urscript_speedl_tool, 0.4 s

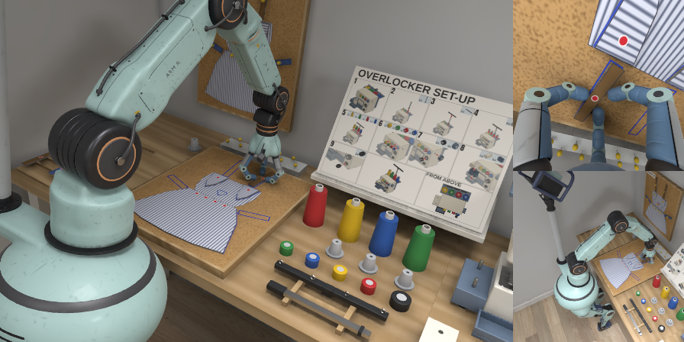R 76 667 1140, 0 100 0, -79 0 61, 29, tips 0 -23 133, 20 12 132, -18 11 132. Base. Camera 668, 5 49 87, 100 -9 0

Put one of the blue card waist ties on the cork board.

speedl(in_tool([0.005, 0.004, -0.016, 0.00, 0.00, 0.00]), a=5)
rq_move(188)
set_thumb([0.000, -0.005, -0.001])
set_index([0.008, 0.003, 0.001])
set_middle([-0.001, 0.003, 0.000])
set_base([0.000, 0.000, 0.000])
